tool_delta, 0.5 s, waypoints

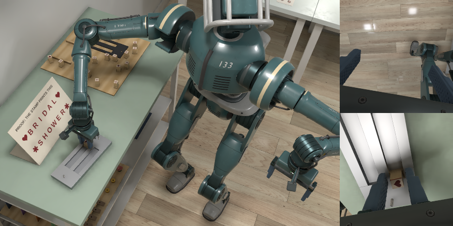R -260 1419 934, 0 100 0, -85 0 53, 30. L 417 1155 625, 0 100 0, -78 0 63, 110. Base. Camera 1456, 4 79 61, 100 -5 0

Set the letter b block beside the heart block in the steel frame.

R487503472500500500500 B500500500
